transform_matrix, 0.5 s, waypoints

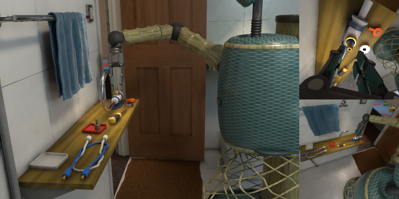R 669 -278 131, 3 35 -94, -100 5 -1, 32. Base. Camera 573 1246 457, -5 -96 -27, -100 6 -4
matrix: -0.046 -0.999 0.027 0.669 -0.936 0.052 0.349 -0.278 -0.350 -0.009 -0.937 0.131; gripper: 0.032
base: 0.000 0.000 0.000

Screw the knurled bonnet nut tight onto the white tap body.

matrix: 0.753 -0.652 -0.090 0.631 -0.645 -0.758 0.093 -0.265 -0.128 -0.012 -0.992 0.124; gripper: 0.060
base: 0.000 0.000 0.001
